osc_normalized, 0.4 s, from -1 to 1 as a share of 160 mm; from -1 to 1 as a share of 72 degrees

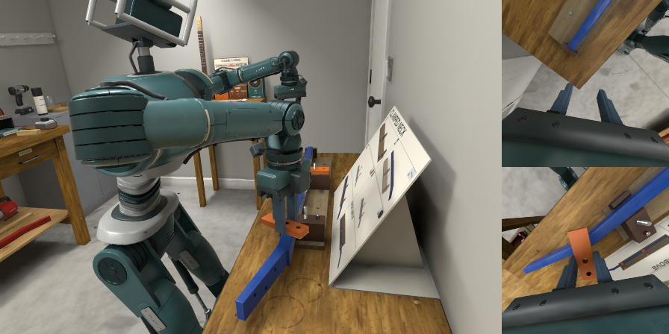R 388 -244 995, 0 -1 -100, 53 85 -1, 29. L 352 457 1048, 1 -1 -100, -92 -39 0, 46. Base. Camera 445 -836 1338, -19 92 -35, 98 17 -7

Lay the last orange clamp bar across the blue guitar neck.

[0.148, 0.367, -0.003, 0.007, 0.003, 0.327, 0.99, 0.000, 0.000, 0.000, 0.000, 0.000, 0.000, 0.17, 0.000, 0.000, 0.000]
